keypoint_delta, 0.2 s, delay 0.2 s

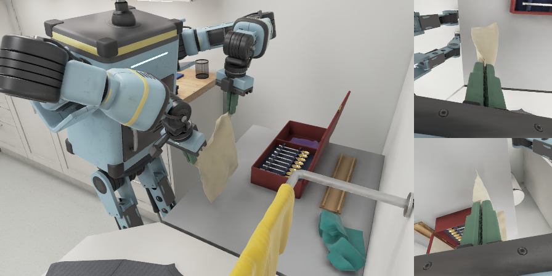R -56 504 747, 17 92 37, -82 -8 57, 2. L 67 431 917, -8 99 6, 73 10 -68, 2. Base. Camera 750, -1 50 86, 100 2 0

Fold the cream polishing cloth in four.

R502483517477513476469510480 L491522513492499507497499499 B500500500
